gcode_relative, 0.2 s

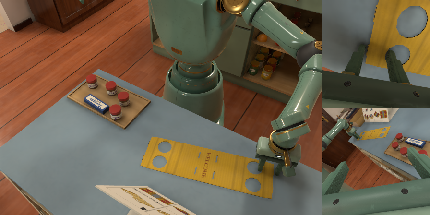R 373 -223 1094, 41 85 -34, 78 -52 -36, 110. L 465 591 792, 1 -1 -100, 39 -92 1, 40. Base. Camera 994 639 1568, -50 -45 -74, -64 77 -4

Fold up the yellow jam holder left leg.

T2 G91 G1 X-0.5 Y-0.3 Z-0.2 A0.2 B0.1 C0.0 S35.1
